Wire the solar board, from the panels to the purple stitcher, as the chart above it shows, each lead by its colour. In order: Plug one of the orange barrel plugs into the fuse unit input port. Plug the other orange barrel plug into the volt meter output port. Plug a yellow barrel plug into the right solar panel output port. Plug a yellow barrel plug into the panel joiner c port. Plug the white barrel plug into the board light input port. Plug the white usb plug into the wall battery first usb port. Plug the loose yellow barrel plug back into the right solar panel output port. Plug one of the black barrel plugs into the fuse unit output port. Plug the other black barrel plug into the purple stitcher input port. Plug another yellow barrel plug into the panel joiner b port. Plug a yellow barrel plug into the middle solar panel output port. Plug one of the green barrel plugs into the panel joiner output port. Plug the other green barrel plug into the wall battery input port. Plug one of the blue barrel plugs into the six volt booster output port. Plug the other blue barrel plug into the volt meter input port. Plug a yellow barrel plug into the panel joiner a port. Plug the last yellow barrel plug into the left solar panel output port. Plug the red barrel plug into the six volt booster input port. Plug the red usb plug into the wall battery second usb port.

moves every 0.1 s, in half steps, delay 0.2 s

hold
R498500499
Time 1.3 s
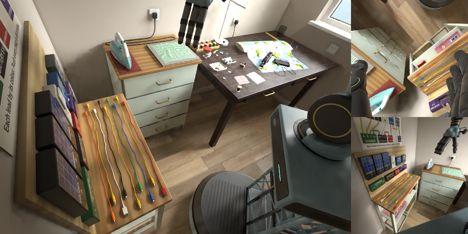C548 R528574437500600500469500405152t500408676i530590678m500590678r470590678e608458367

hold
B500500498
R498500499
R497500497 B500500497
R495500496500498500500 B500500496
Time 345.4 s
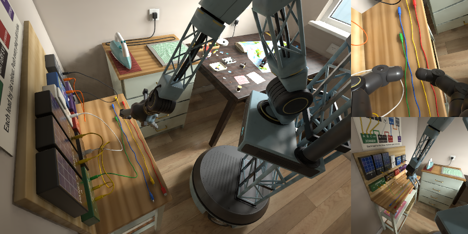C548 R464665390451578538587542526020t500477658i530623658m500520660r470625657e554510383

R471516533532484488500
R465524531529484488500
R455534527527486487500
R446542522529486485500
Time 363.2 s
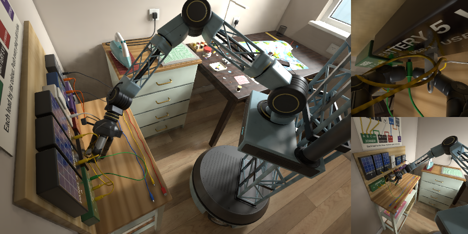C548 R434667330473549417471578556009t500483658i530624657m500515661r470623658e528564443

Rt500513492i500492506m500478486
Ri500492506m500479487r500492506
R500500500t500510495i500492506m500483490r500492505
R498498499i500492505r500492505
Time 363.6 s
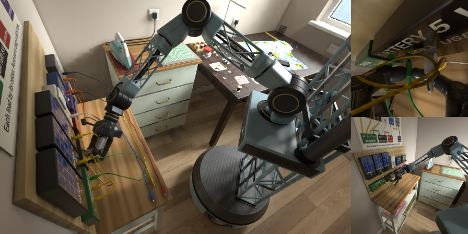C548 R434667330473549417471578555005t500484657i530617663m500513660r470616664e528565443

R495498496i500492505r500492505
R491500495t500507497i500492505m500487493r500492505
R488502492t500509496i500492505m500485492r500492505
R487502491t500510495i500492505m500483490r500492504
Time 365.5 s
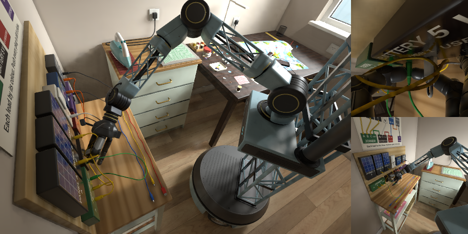C548 R433667330473548417471579555005t500484657i530595676m500513660r470596675e527565442

R507498504502500501500t500494501i500515489m500508500r500514489
R515498507503500503500m500504501r500503497
R531496516506500502500t500498500r500501499
R543494524509500505500i500502498m500499500r500505496
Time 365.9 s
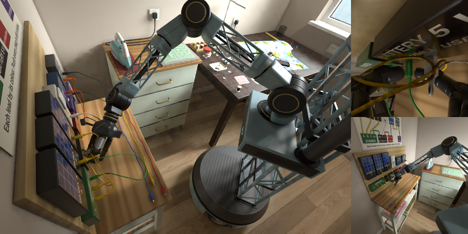C548 R434667330473548417471578555017t500479658i530620661m500520660r470621661e528564443

R556492527510500506500r500505495
R563492534509500505500i500502498r500505495
R572492539507500504500i500503497r500502498
R577492543506500502500t500501500
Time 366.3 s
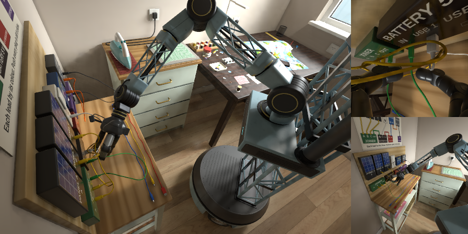C548 R444666336470553420468573560020t500477657i530622659m500520660r470623658e536557451

R580492546
R580492546
R565492538
R544494525
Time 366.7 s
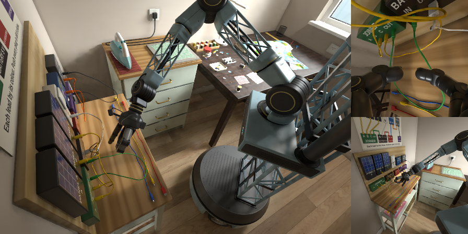C548 R461664345469555423467570563019t500478657i530622659m500520660r470625656e548553464

R522498511
hold
hold
hold
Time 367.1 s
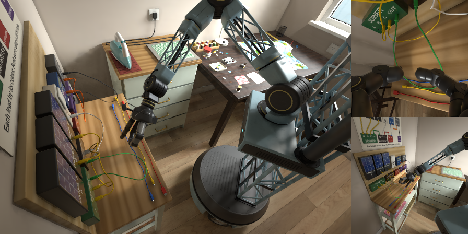C548 R469663350469555422467571563019t500478657i530622659m500520660r470625656e553552468

R499498504503500500500
R498496511507504498500
R500496518513508498500
R499496526518512497500
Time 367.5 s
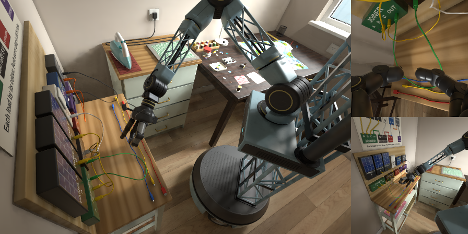C548 R469663351469556423468570564019t500478657i530622659m500520660r470625657e554549466

R498494536522516496500
R497492540527520497500
R497490543527524497500
R496494544527526497500
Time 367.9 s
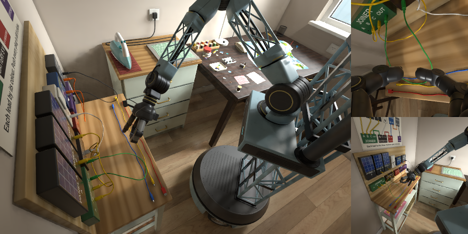C548 R469662356464565433475563574019t500478657i530622659m500520660r470625657e556539460

R492496546528526498500
R489498543527528500500
R484502542524530500500
R482506545523530498500
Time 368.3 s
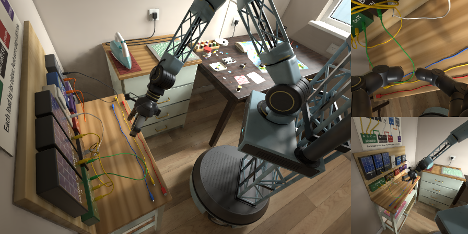C548 R468661366455577454491548588019t500478657i530622659m500520660r470625657e561523446

R476508543524530500500
R475510541523532501500
R473512543521532500500
R472512544520532501500
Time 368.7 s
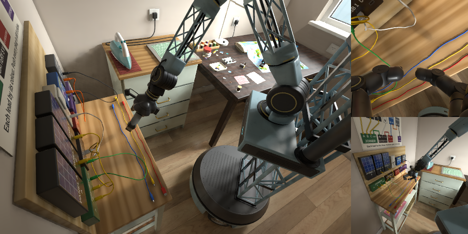C548 R463662378447583481514531594019t500478657i530622659m500520660r470625657e560515430

R473512543521532503500
R473514546520534501500
R472514544518534500500
R469514545519534503500
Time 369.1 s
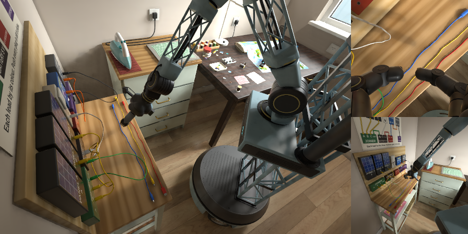C548 R457664387444583502533520592019t500478657i530622659m500520660r470625657e556514422

R469514547519534503500
R469514547519534503500
R468516549519534503500
R467518550519534503500
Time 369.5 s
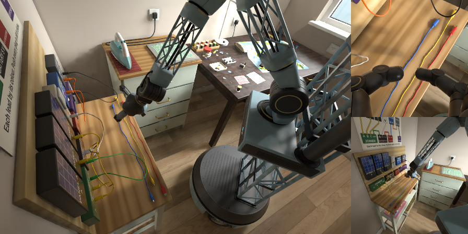C548 R450667399448580529557508582019t500478657i530622659m500520660r470625657e546520413

R465518552517532502500
R462522552517532502500e449554485
R460528552516528503500e447562491
R458536551516524503500
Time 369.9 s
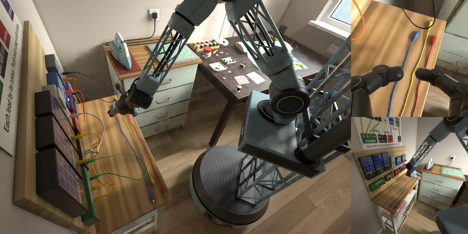C548 R444670411456575550575500566019t500478657i530622659m500520660r470625657e537529409

R455540548513520503500
R454544547510516504500
R458542543509510502500
R465536534509508502500
